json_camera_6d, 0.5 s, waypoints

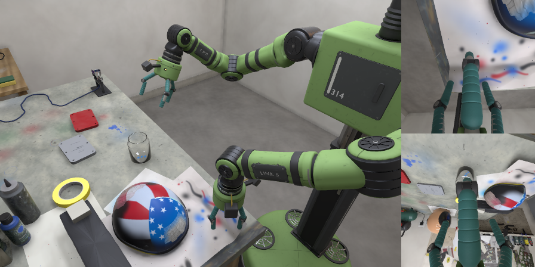R -153 -112 908, -37 88 29, 92 38 3, 102. L 72 248 752, -1 78 62, -87 -31 37, 72. Camera 708, 1 -78 -62
{"right": {"position": [-0.153, -0.112, 0.908], "rotation": [0.084, -0.282, 0.956, 0.924, 0.382, 0.031], "gripper": 0.102}, "left": {"position": [0.072, 0.248, 0.752], "rotation": [-0.485, 0.538, -0.689, -0.875, -0.308, 0.374], "gripper": 0.072}}

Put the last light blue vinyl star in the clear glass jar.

{"right": {"position": [-0.153, -0.112, 0.908], "rotation": [0.084, -0.281, 0.956, 0.924, 0.382, 0.031], "gripper": 0.102}, "left": {"position": [0.076, 0.272, 0.777], "rotation": [-0.484, 0.537, -0.691, -0.875, -0.308, 0.374], "gripper": 0.072}}
